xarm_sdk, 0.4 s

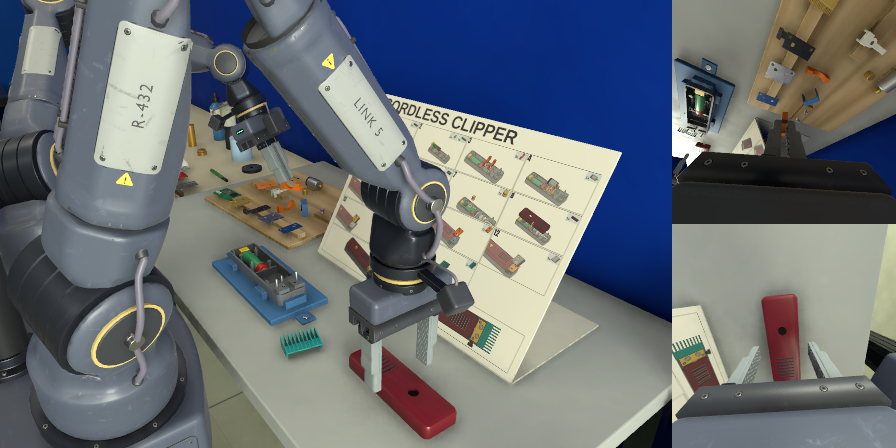R 348 -298 40, 0 0 -100, -100 2 0, 68. L 470 180 109, 21 -40 -89, 89 46 0, 7. Base. Camera 17 -665 469, 50 74 -44, 82 -57 -3
right.set_servo_cartesian([348.3, -298.0, 40.4, 180.0, -0.1, -91.2])
right.set_gripper_position(523)
left.set_servo_cartesian([470.3, 179.9, 108.9, 179.8, 26.9, 117.4])
left.set_gripper_position(52)
base.move(0.0, 0.0, 0.0)

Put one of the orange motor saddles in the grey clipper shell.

right.set_servo_cartesian([348.5, -298.1, 40.4, 180.0, -0.1, -91.2])
left.set_servo_cartesian([429.4, 131.0, 107.2, 179.5, 28.0, 134.9])
left.set_gripper_position(4)
